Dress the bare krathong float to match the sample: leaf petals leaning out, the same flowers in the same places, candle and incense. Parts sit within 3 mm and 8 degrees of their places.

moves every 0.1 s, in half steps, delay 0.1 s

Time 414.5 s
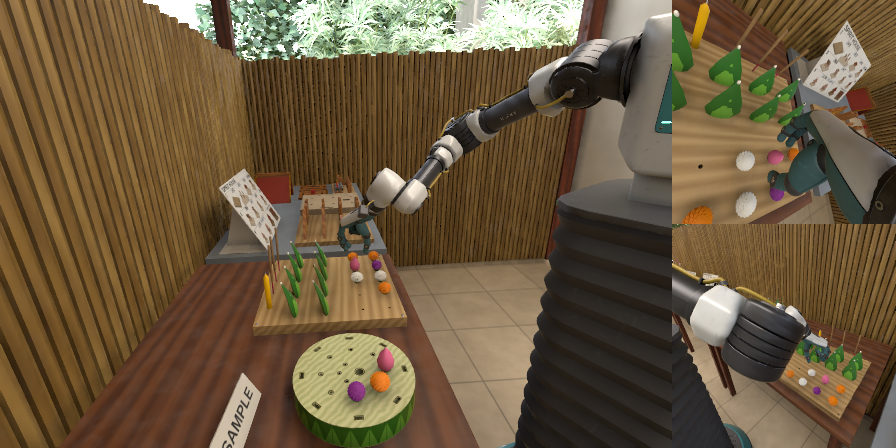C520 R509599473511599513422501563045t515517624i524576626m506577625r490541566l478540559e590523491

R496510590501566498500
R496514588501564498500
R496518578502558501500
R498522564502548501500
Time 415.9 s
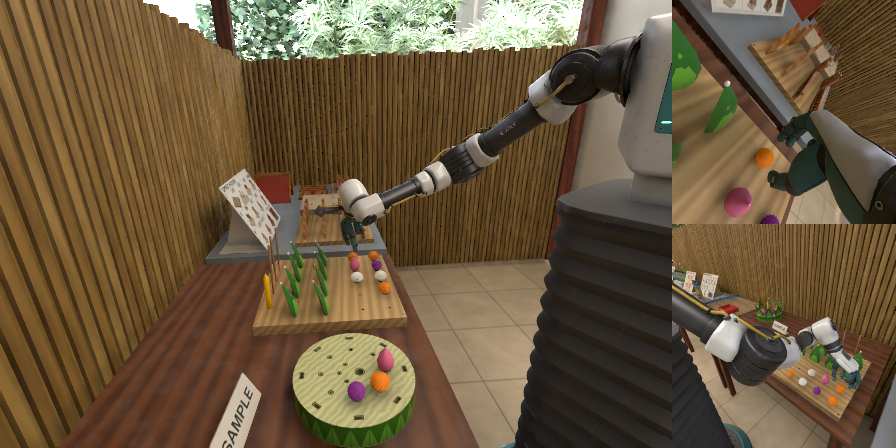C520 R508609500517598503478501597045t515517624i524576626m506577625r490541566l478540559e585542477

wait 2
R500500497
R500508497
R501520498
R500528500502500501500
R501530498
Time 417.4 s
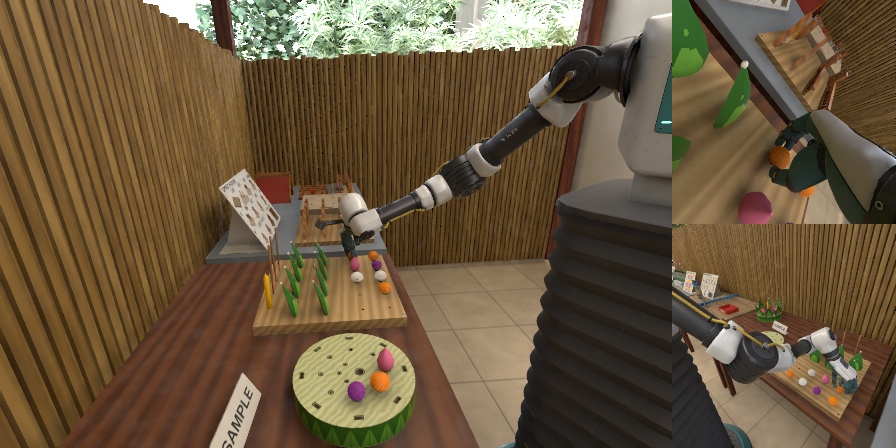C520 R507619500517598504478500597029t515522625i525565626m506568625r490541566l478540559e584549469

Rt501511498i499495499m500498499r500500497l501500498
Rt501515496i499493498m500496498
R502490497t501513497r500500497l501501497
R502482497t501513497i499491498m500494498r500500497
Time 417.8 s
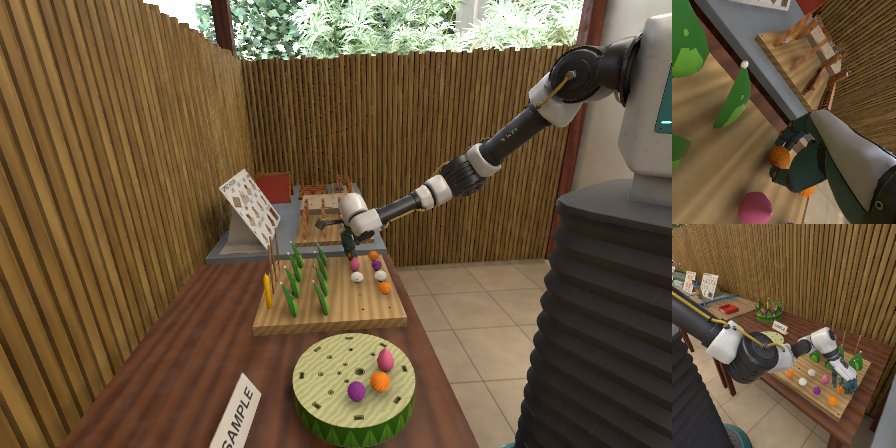C520 R507619500517598504478500597027t515524624i524565626m506568625r490540564l479540557e584549469

R503472500l500500498
R501462498r500500497l500500498
R498450493500498500500
R495442484500494500500i498492498r500501497l500501498
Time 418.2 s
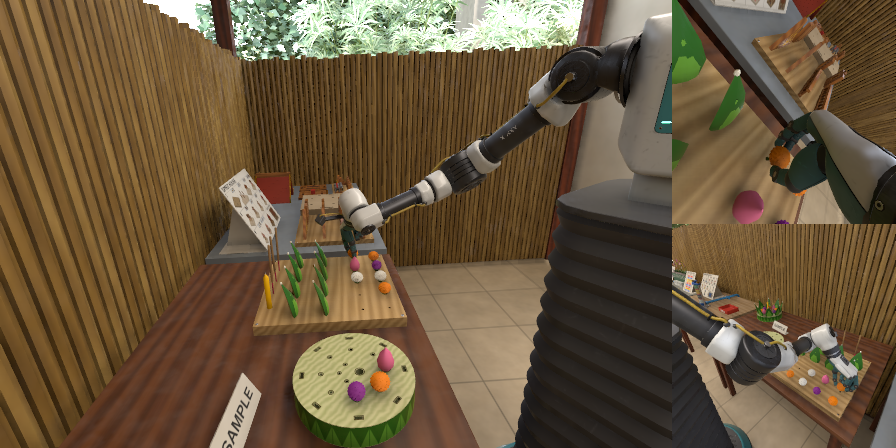C520 R507613500517598504478500597027t515524624i525565626m507567625r490540560l479540555e585544475

R487438462500486500500
R475440438498476499500
R467448412500464497500r500501498l500501498
R460456391501456498500
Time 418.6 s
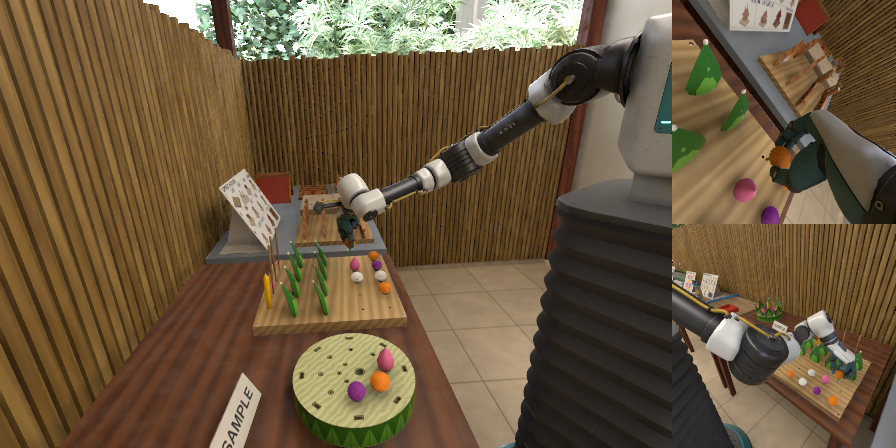C520 R503601490516598506464500593027t515524624i524565626m507567625r490541558l478541553e584541477

R459468380500454500500
R460474375500452500500t502513497r500501499
R465482372500450500500
R469486370500448500500
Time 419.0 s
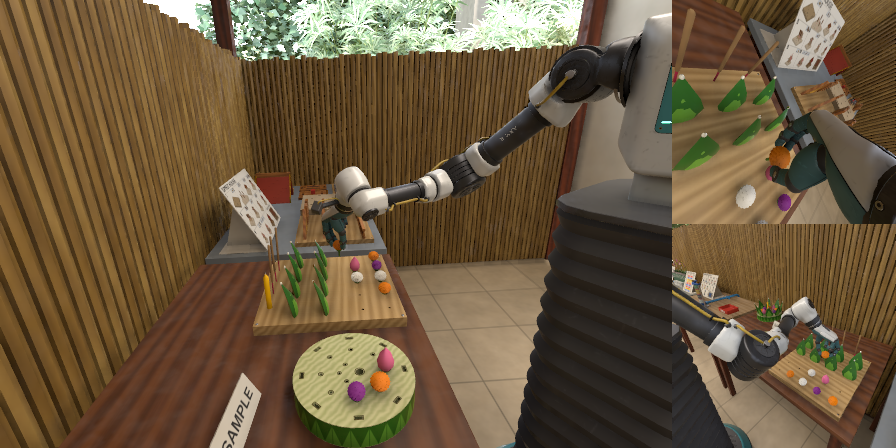C520 R494595465514598512435500576027t515524624i524565626m507567625r490542556l478542551e582553462

R473490368500448500500
R479492367500448503500
R484496367500448503500
R490498369500448500500
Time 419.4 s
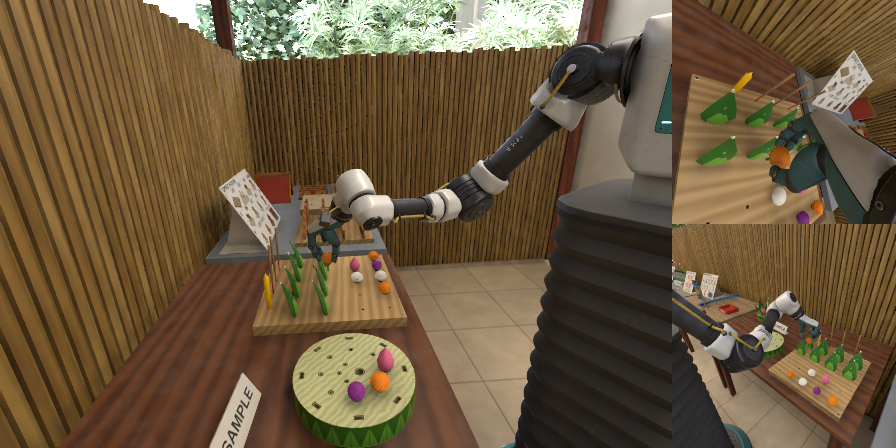C520 R488593437508598517411499545027t515524624i524565626m507567625r490543556l478542551e581562442

R493498371500448500500
R496500368499448502500
R503504368499448502500
R507508369499448502500
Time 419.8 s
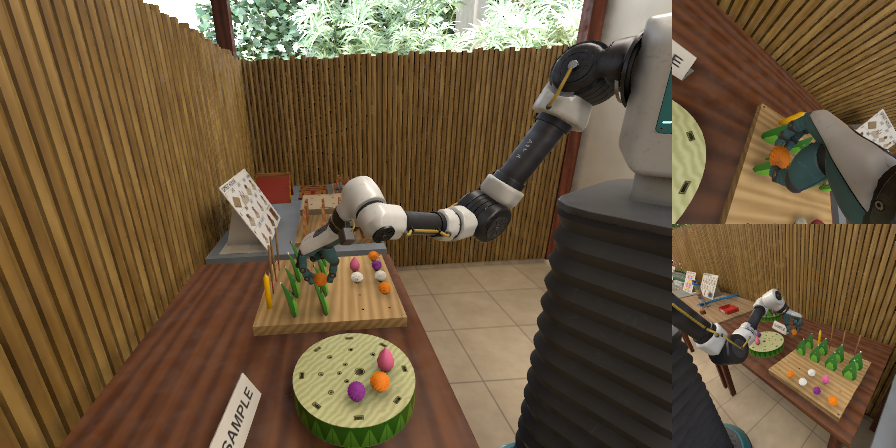C520 R486594409501598519400499509027t515524624i524565626m507567625r490543556l478542551e583565424

R512510370500450500500
R516512374500452500500
R520514382499454502500
R521518390499456502500
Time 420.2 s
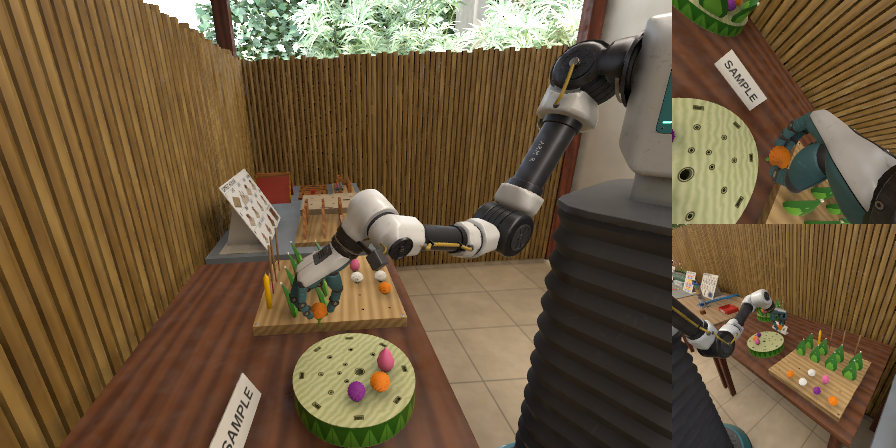C520 R488597382494598518404499472027t515524624i524565626m507567625r490543556l478542551e587566407

R520522409499464502500
R518526428499472502500
R513528450497480500500
R509528469498488499500
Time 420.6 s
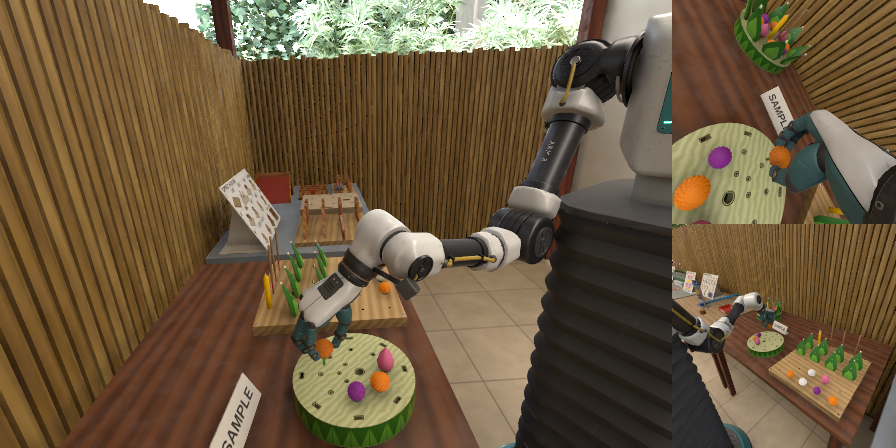C520 R491602363489598516414499449027t515524624i524565626m507567625r490543556l478542551e589565399

R505520486
R504512495500498500500
R503504500
hold
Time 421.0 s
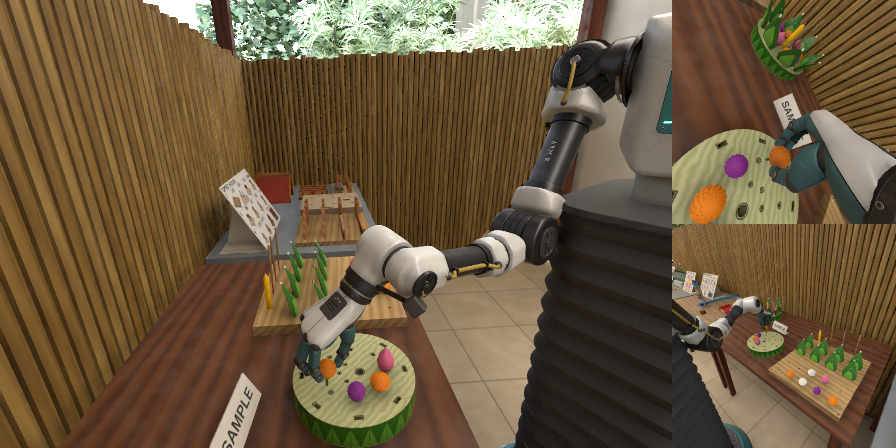C520 R491607360489598515416499446027t515524624i524565626m507567625r490543556l478542551e589565398

R503498500
hold
hold
R507500498
R510502497
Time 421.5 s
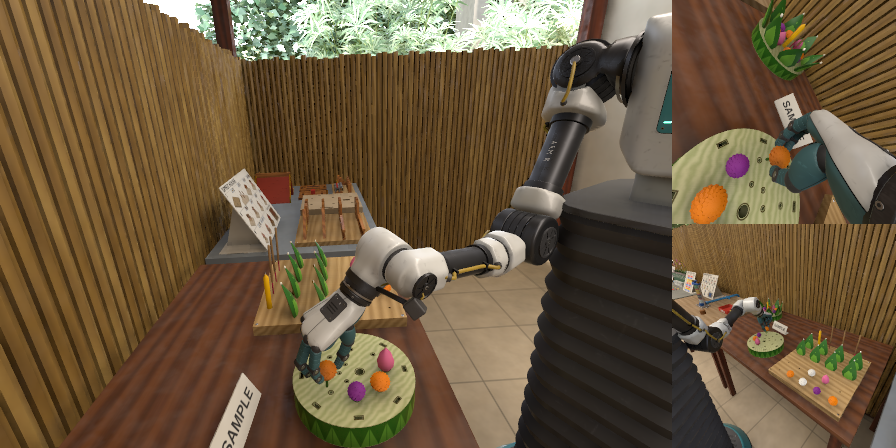C520 R491607360489598515416499446027t515524624i524565626m507567625r490543556l478542551e589565398

R511504496
R508502496
R507502498
R504502498
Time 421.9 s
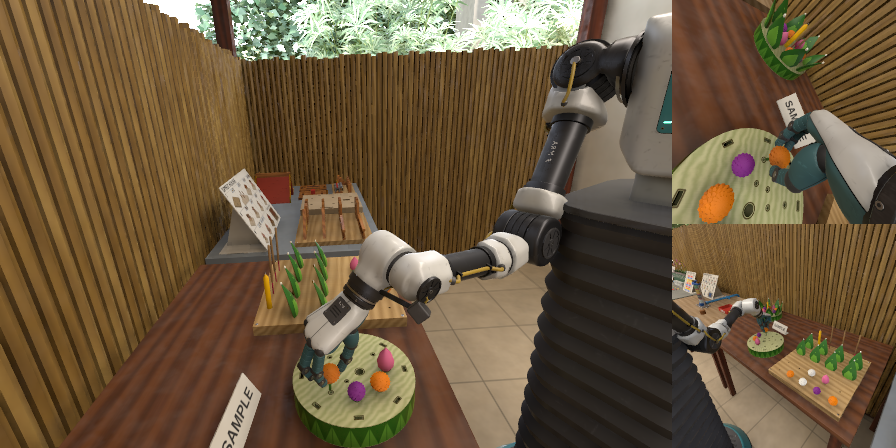C520 R493608360489598515416499446027t515524624i524565626m507567625r490543556l478542551e591565398

R503502500
R503502500
R502502501
R503502500
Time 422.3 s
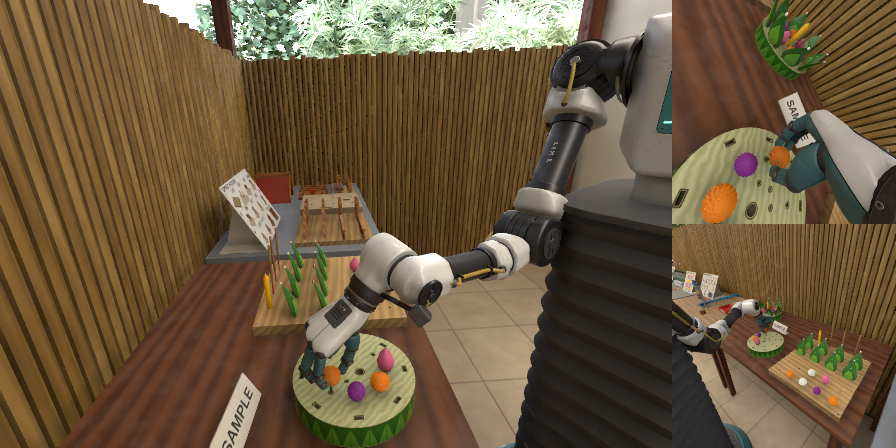C520 R493610360489598515416499446027t515524624i524565626m507567625r490543556l478542551e591565398

R501502498
R501504498
R500504500
R502506501
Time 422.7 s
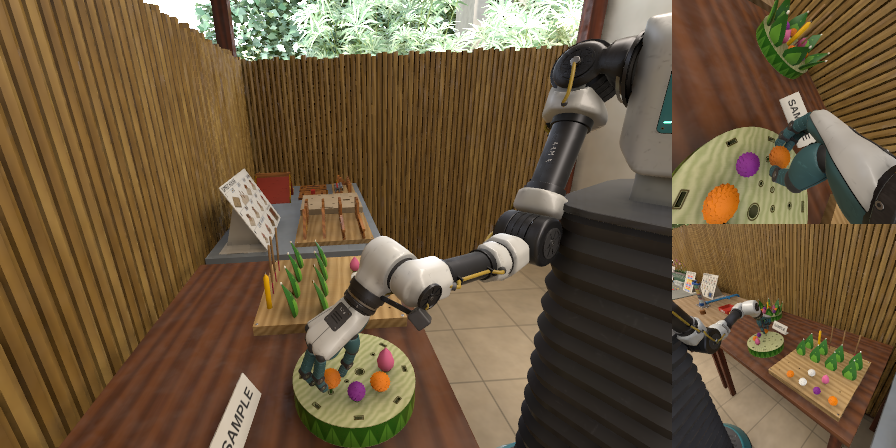C520 R493611360489598515416499446027t515524624i524565626m507567625r490543556l478542551e591565398

R500506500
R503506500
R501506498
R503508500
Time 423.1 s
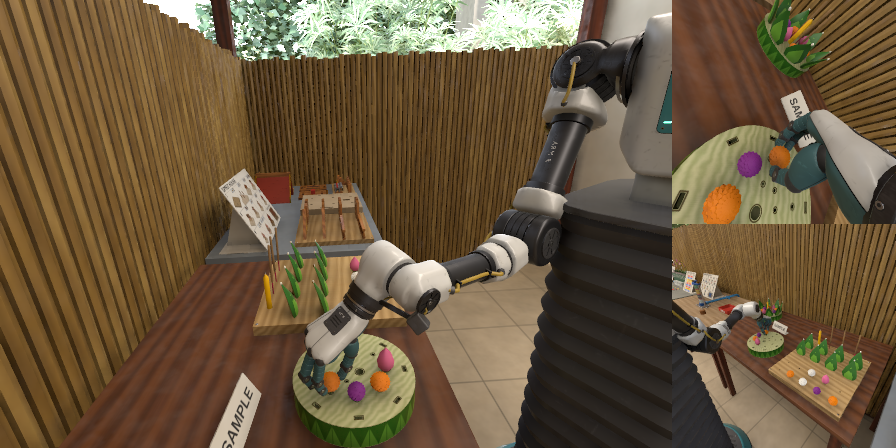C520 R493613360489598515416499446027t515524624i524565626m507567625r490543556l478542551e590565398

hold
R503500500
hold
hold
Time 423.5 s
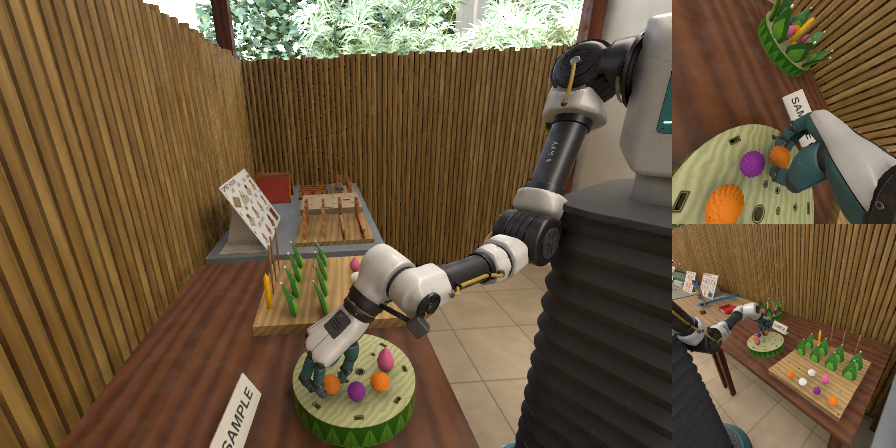C520 R493614360489598515416499446027t515524624i524565626m507567625r490543556l478542551e590565398

R503496500
hold
hold
hold
hold
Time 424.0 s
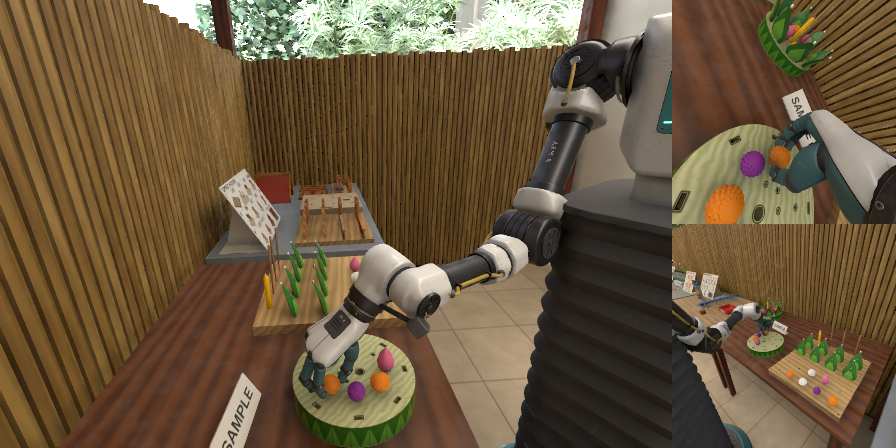C520 R493614360489598515416499446027t515524624i524565626m507567625r490543556l478542551e590565398

hold
Rt500507499i499495499m500497499
Rt500501500i500499500m500499500
Rt500498500i500502500m500502500
Rt500496500i500504500m500504500
Rt500492500i500513499m500509500r500499502l500499501
Rt500492500i499512499m500509500l501498503
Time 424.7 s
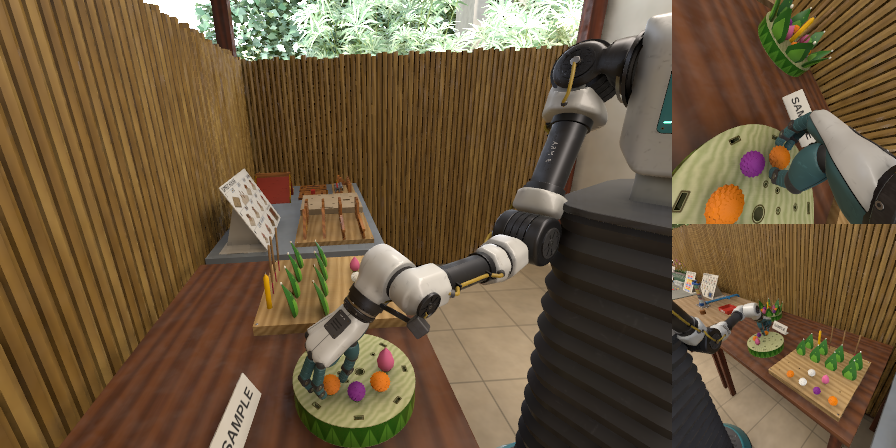C520 R493614360489598515416499446037t515519625i524570626m507572625r490542557l478542551e590565398

Rt500497500i499507499m500505500r500498506l501498506
Rt500501500r500499504l500499504
Ri500499500
R501494498r500500502l500500502
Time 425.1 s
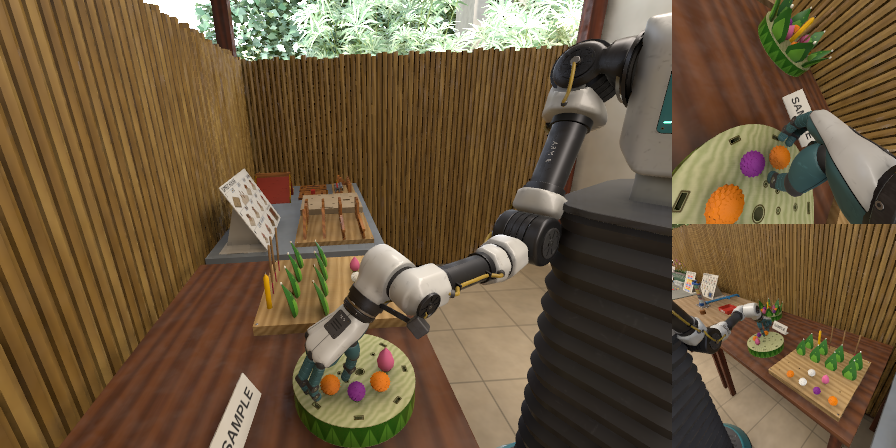C520 R493614360489598515416499446046t515517625i523577625m507577625r490541562l478540556e590565398

R501492498
R503490500i500499500r500500502
R503482500r500500502l500500501
R503472500r500500502
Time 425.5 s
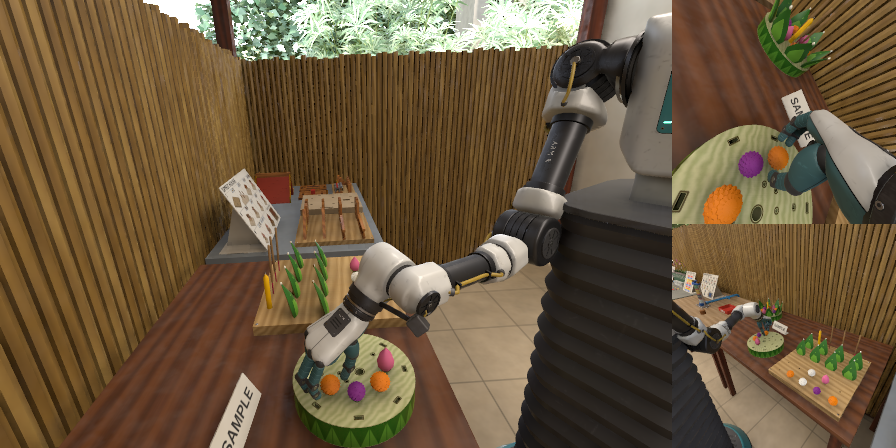C520 R493613360489598515416499446045t515517625i523576625m507577625r490541564l478540558e590565398

R503460502r500500502l500500501
R504452508500504500500
R506450525500512500500t500503500i500499500m500499500l501499501
R508452549500520500500t500507499i500497500m500497499r500500499l501500499
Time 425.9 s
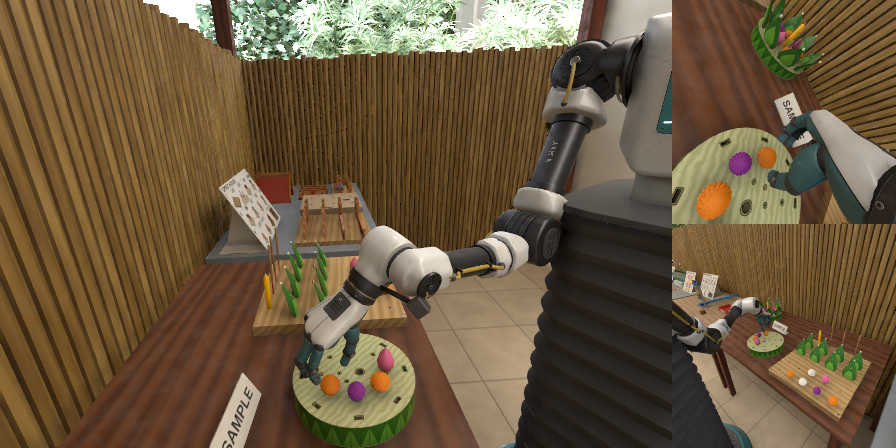C520 R493604362489598515414499449044t515518625i523576625m507577625r490541566l478540559e591566399

R510458576500530500500t500502500i500499500m500499500r500499500l501500500
R513466598500540500500t500505499i500497500m500497500r500500499l500500499
R515474612500548500500t500498500i500499500m500499500r500500501l500500501
R516480621501550498500m500499500
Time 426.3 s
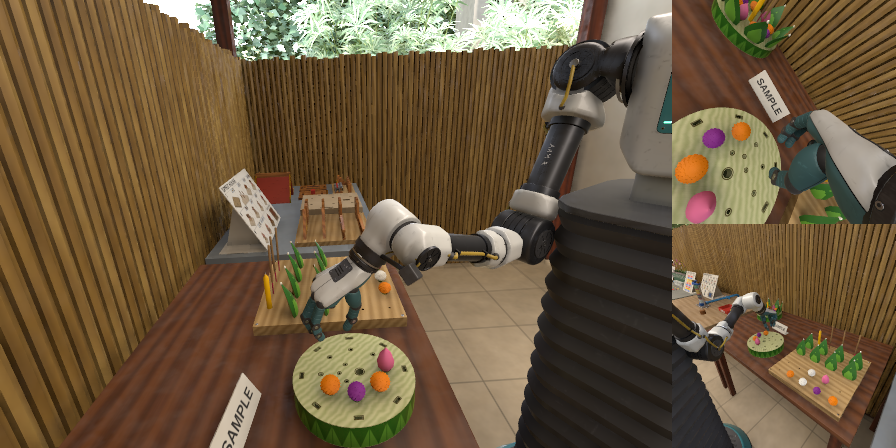C520 R495597382494598517403498475036t515522624i523573625m507574625r490540565l479539559e593569410

R516484623501550498500i500501500l500500501
R516488623501552498500
R514490622501552498500
R516492623503552500500
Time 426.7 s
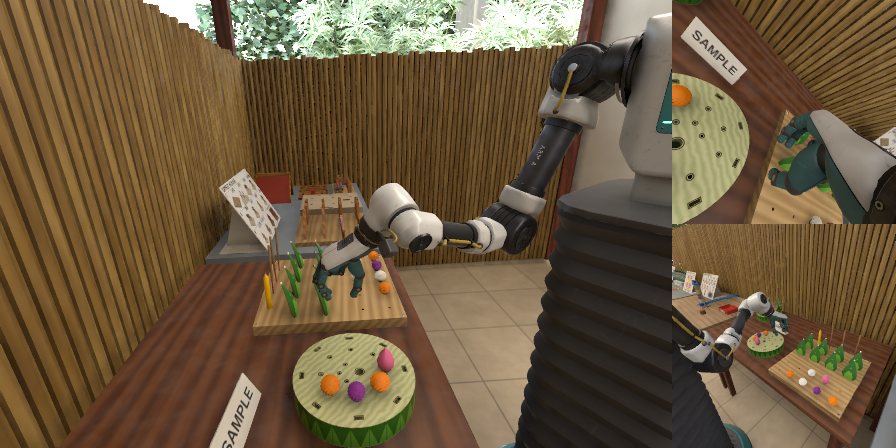C520 R499595409501598518401499512039t515520624i523574625m507574625r490540566l479539560e593570428

R515494625502552501500
R515496625500550500500
R515498625501550498500
R516500623501552498500
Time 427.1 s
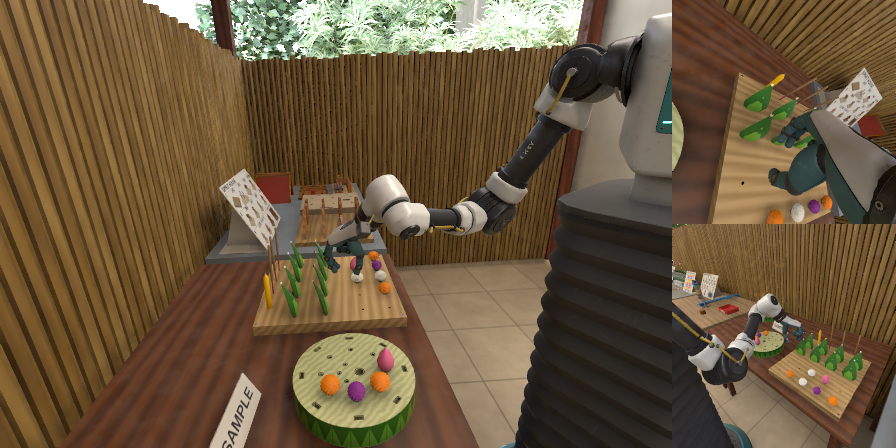C520 R502595436508598516412499548039t515520624i523574625m507574625r490540566l479539560e592564450

R514502622500552500500
R514504622500550500500
R515508618500548500500
R514510609500546500500
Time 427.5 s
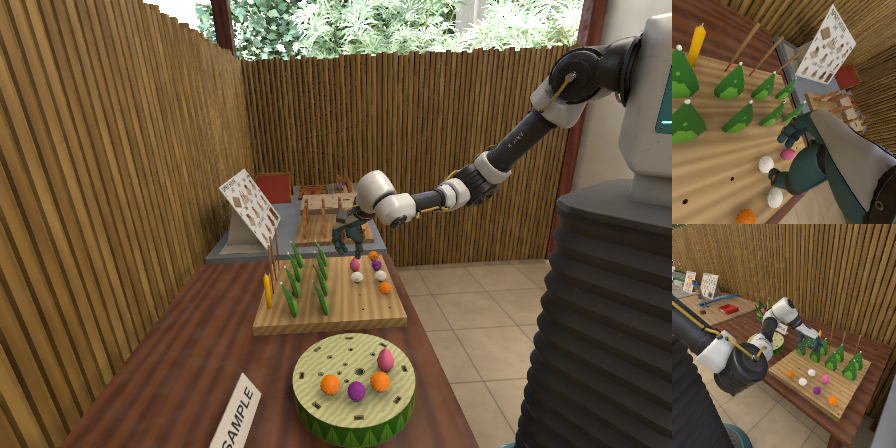C520 R506597462513598511436500577039t515520624i523574625m507574625r490540566l479539560e590551471

R512514595501540498500
R510518579501534498500
R508522559500524500500
R505524539502516501500
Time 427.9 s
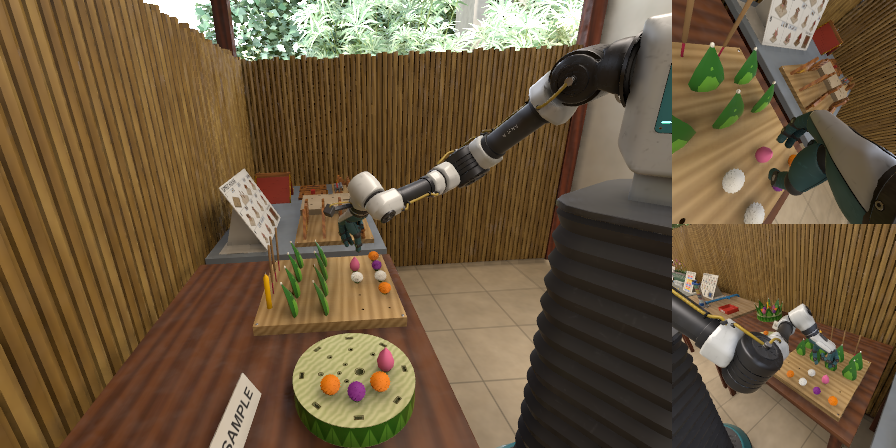C520 R508601479516598507457500590039t515520624i523574625m507574625r490540566l479539560e588543478

R504524521502510501500
R502516507
R503508500
R501502498
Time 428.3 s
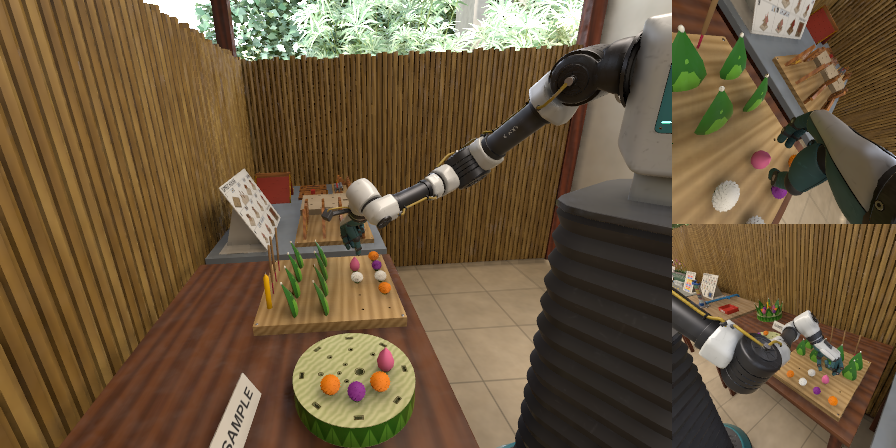C520 R509605483516598507461500592039t515520624i523574625m507574625r490540566l479539560e589545477

hold
hold
R500504497
R500512497
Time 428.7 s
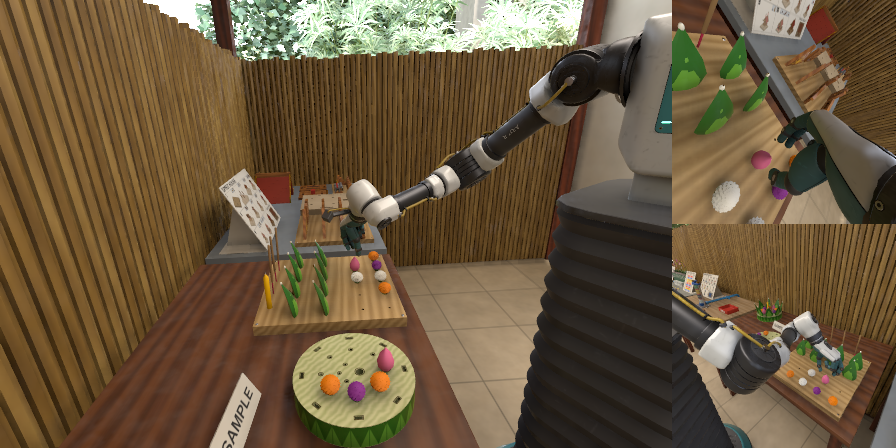C520 R508606483516598507461499592039t515520624i523574625m507574625r490540566l479539560e589546476

R501524496498500499500
R500534497
R501538498
R501534498t500504500i500495500m500495500
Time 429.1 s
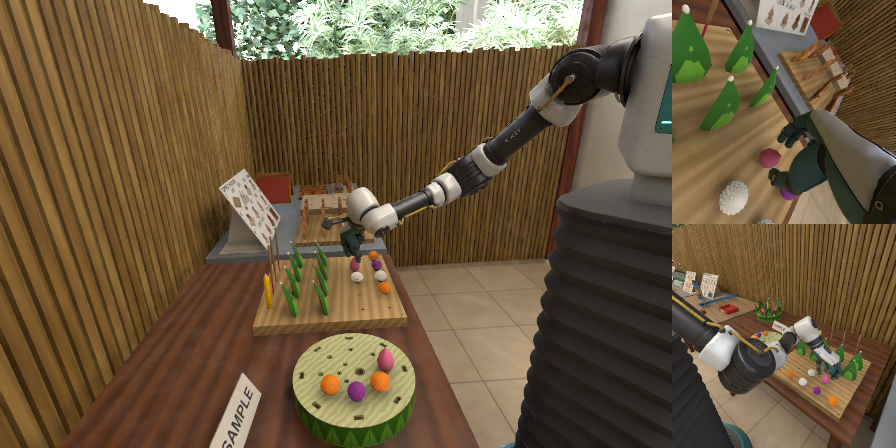C520 R508613482517598506461501592039t515520624i523574625m507574625r490540566l479539560e589550471

R501524498
R501514498t500504500i500495500
R501504498t500504500i500495500m500495500
Ri500495500
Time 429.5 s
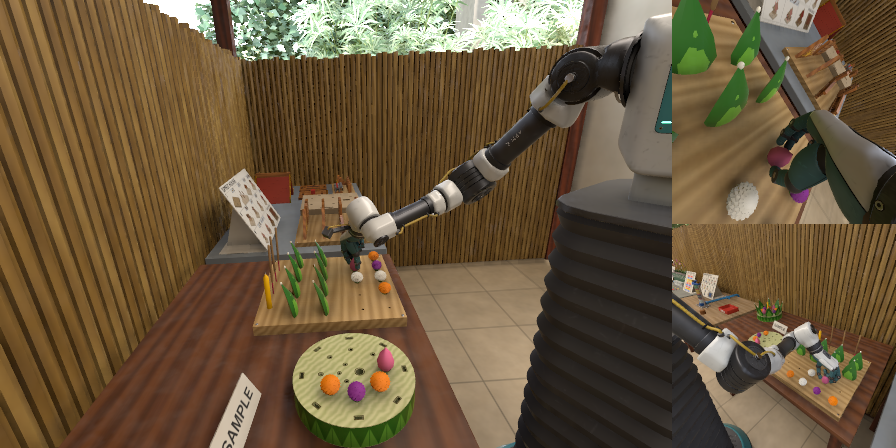C520 R508618482516598507461500592029t515524624i523568625m507569625r490540566l479539560e590553468

Rt500503500i500495500m500495500
Rt500501500i500499500m500499500
Rt500506499i500498499m500498499r500500499l500500499
Rt501511497i500497498m499497498r500500497l500500497
Rt501512497i499496498m499495498l501500497
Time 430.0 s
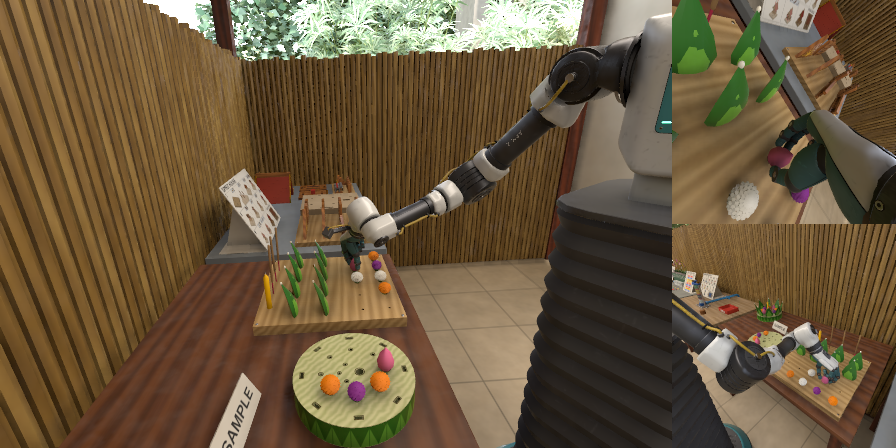C520 R508618482516598507461500592027t515524624i524566625m507567625r490540566l479539559e590553468

R501492498t501512497i499495499r500500497
R501484498i499494499m500494498r500500497l501501498
R501472498l500500498
R500462497r500500497l500500498
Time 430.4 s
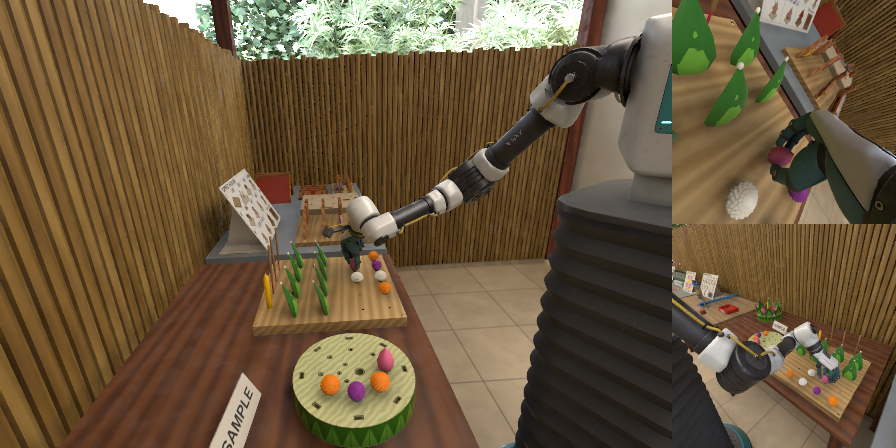C520 R508616482516598507461500592025t515526624i524566625m506567625r490540562l479540556e590551470

R499454492r500500497l500500498
R497450480500496500500
R495450458501490498500r500501497l500501498
R488450433501486498500
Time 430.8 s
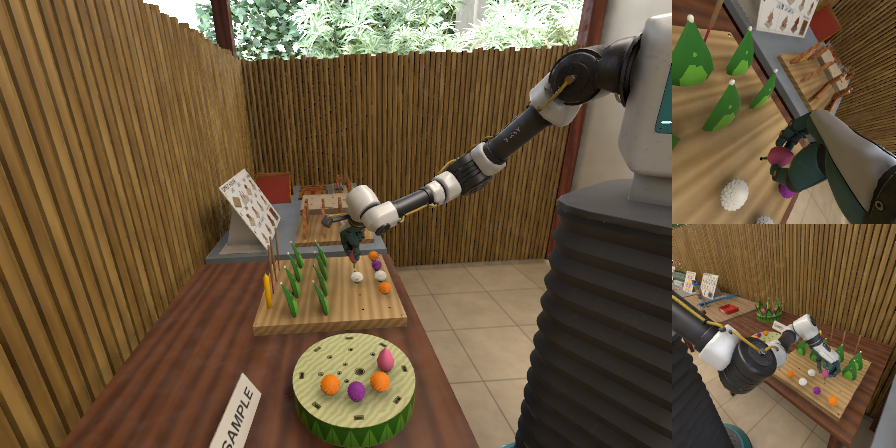C520 R508607480516598507459500591025t515526624i524566625m506566625r491540559l479540553e589548473

R482458405500480500500
R480466386500476500500r499501499l500501499
R478474377501474498500
R478480375501472498500
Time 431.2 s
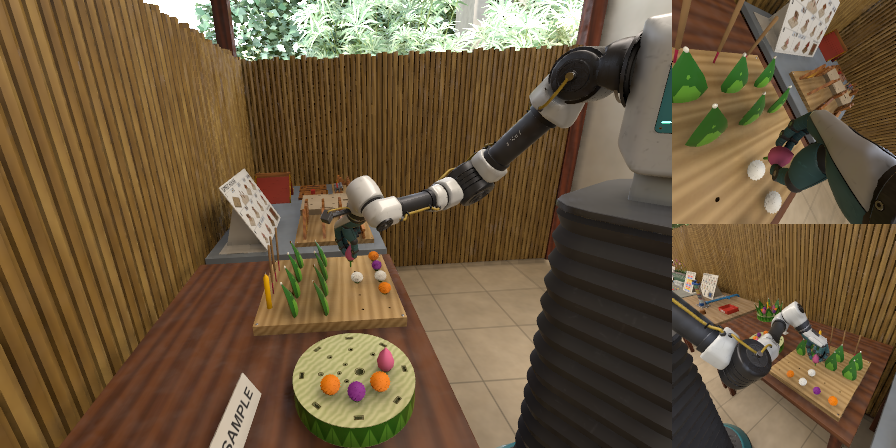C520 R504599459515598510446500584025t515526624i524566625m506566625r490541557l478541552e586558458

R478486372500470500500r500501499l500501499
R478488372500470500500
R478490375500472500500
R478492375500472500500
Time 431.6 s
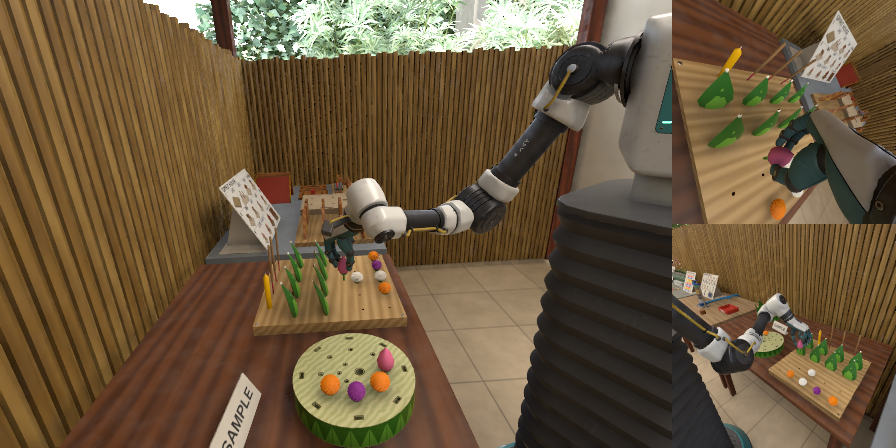C520 R498596432513598514429500570025t515526624i524566625m506566625r490542556l478542551e584565432

R479494373500472500500
R479498373502472501500
R480500376502472501500
R481504377500472500500
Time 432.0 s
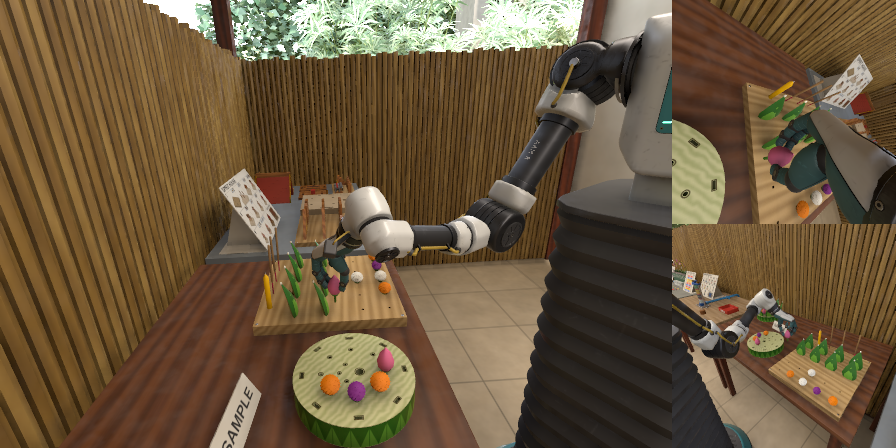C520 R493596405510598517416500554025t515526624i524566625m506566625r490542556l478542551e583564409

R482508383499474502500
R483512394499476502500
R487516412499480502500
R490522431500484500500
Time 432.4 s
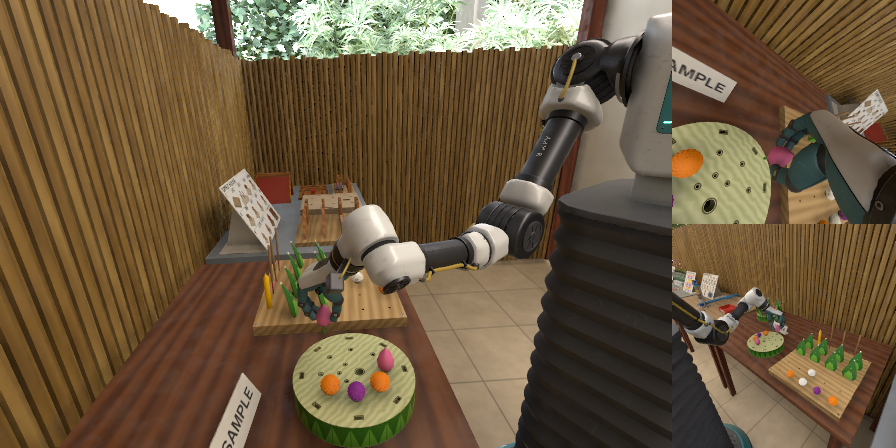C520 R488598381507598519407500537025t515526624i524566625m506566625r490542556l478542551e581559394

R494526452500488500500
R496526472499494502500
R501520488
R502512497499498502500
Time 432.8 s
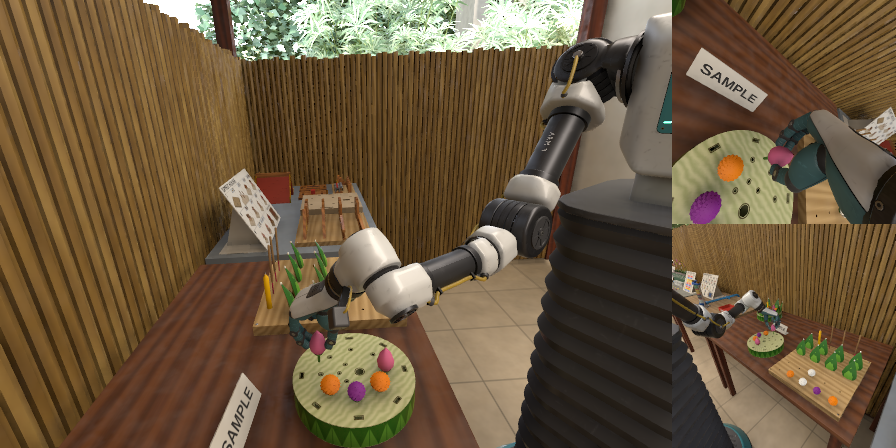C520 R487604372506598520405500530025t515526624i524566625m506566625r490542556l478542551e580556390

R503504500
R503500500
hold
hold
hold
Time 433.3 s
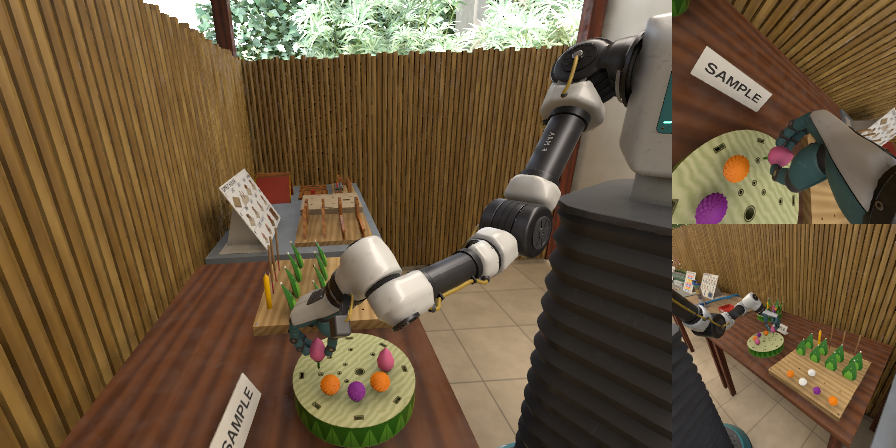C520 R487606372505598519405499530025t515526624i524566625m506566625r490542556l478542551e580557390

hold
R504496501
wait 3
R502498497t500510498r500501500
R505502494
R505502494
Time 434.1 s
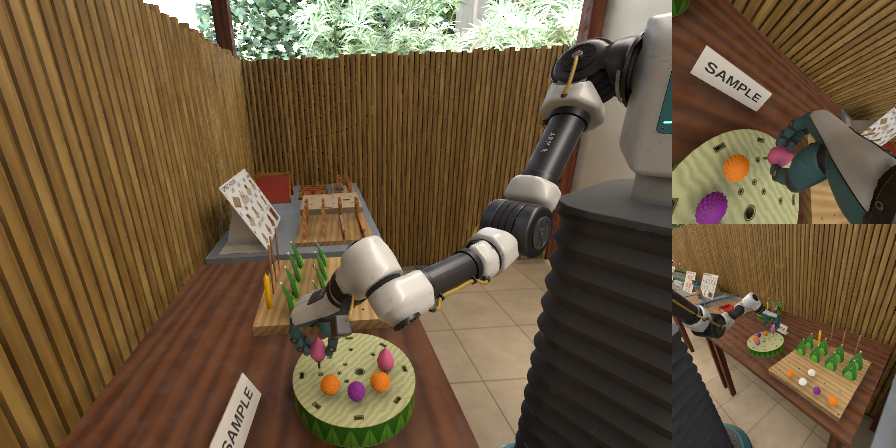C520 R487606372505598519405499530025t515526624i524566625m506566625r490543556l478542551e580557390

R505502494
R504500495
R504500498
R503502500
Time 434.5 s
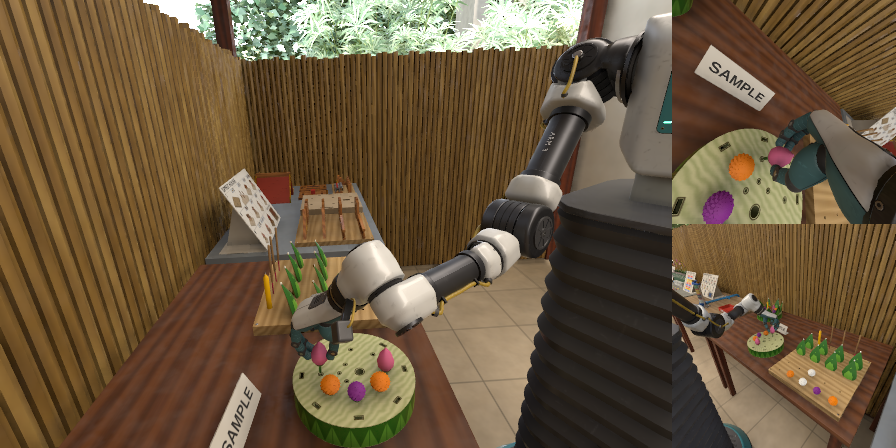C520 R487607371505598519405499530025t515526624i524565625m506566625r490543556l478542551e581557390

R503504500
R503502500
R503500500
R503502500
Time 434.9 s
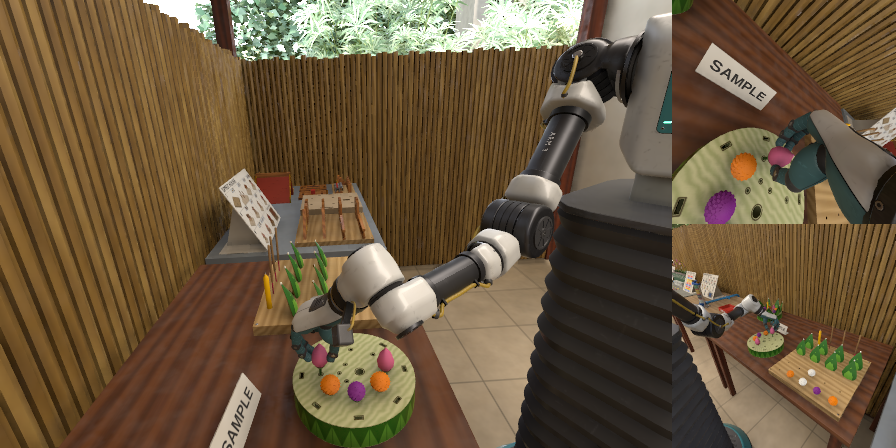C520 R487609371505598519405499530025t515526624i524565625m506566625r490543556l478542551e581557390

R503504500
R500504500
R500506500
R500506500
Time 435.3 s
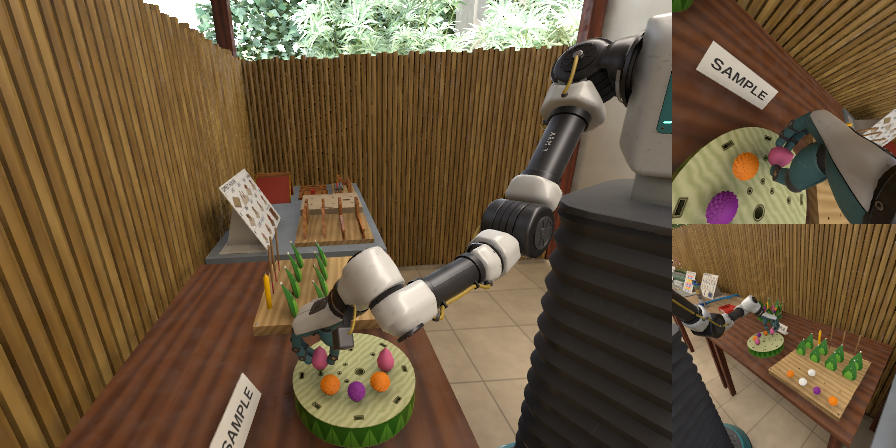C520 R487610371505598519405499530025t515526624i524565625m506566625r490543556l478542551e580556390

R502506501
R503506500
R503508500
R503504500
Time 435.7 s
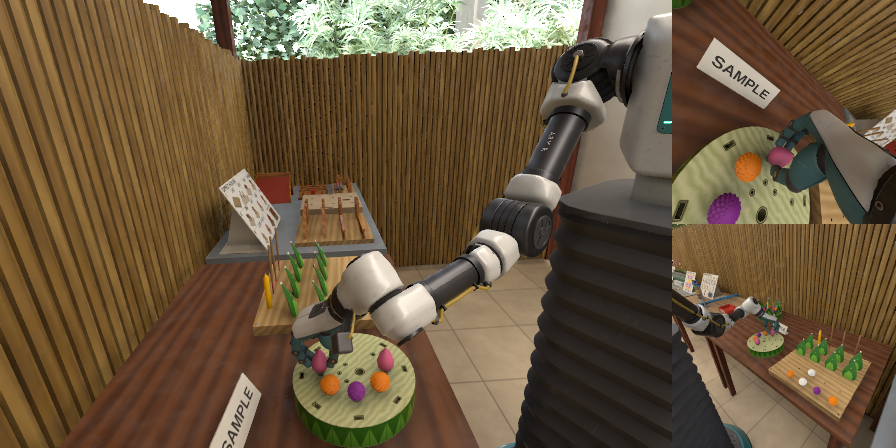C520 R487612371506598519405500530025t515525624i524565625m506566625r490543556l478542551e580556390

hold
R503498500t502512498m500495499
hold
hold
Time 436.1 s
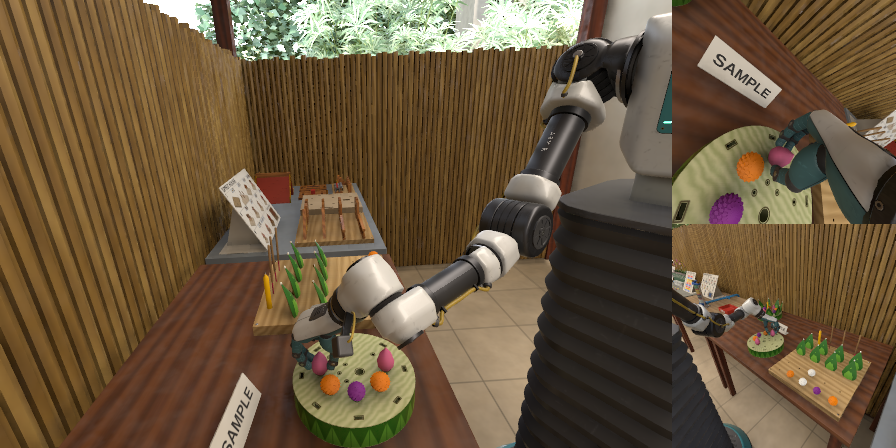C520 R487613371505598519405499530025t515526624i524565625m506566625r490543556l478542551e580556390

Rt501506498i499497499m500497499
Rt500501500i500499500m500500499
Rt500498500i500502500m500502500
R502496501t500496500i500504500m500504500
Rt500494500i500507500m500507500r500499502l500499501
